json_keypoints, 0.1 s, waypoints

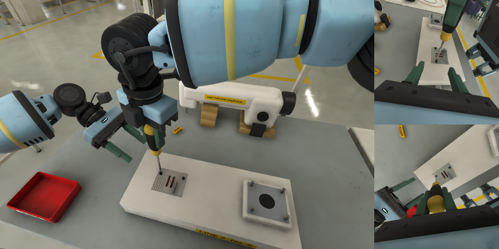R 416 110 223, 0 1 -100, -50 -87 -1, 29. L 447 182 137, -28 -80 -53, -95 32 1, 60. Base. Head 6 45. Camera 163 8 527, 71 7 -70, 10 -99 0
{"right": {"points": [416.1, 108.8, 343.2, 428.7, 131.0, 223.4, 404.3, 88.6, 223.0]}, "left": {"points": [480.1, 278.1, 200.6, 409.1, 194.6, 137.6, 484.6, 168.8, 137.1]}, "base": [0.0, 0.0, 0.000], "head": [0.100, 0.778]}

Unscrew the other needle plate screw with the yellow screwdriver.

{"right": {"points": [417.2, 108.5, 340.1, 417.1, 119.7, 220.2, 417.0, 99.4, 220.0]}, "left": {"points": [480.2, 277.4, 201.6, 409.3, 194.2, 138.1, 484.8, 168.4, 137.6]}, "base": [0.3, -0.4, 0.000]}
